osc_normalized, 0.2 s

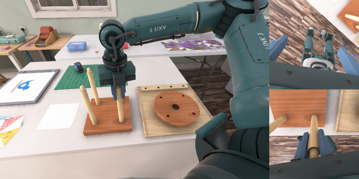R 405 -163 178, 0 1 -100, -23 -97 -1, 19. L 390 148 415, 0 0 -100, 0 -100 0, 110. Base. Head -31 40. Camera 102 -44 477, 65 -40 -64, -52 -85 0

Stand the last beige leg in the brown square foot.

[0.000, 0.001, -0.028, 0.000, 0.000, 0.000, 1.00, 0.000, 0.000, 0.000, 0.000, 0.000, 0.000, -1.00, 0.000, 0.000, 0.000, 0.000, 0.000]
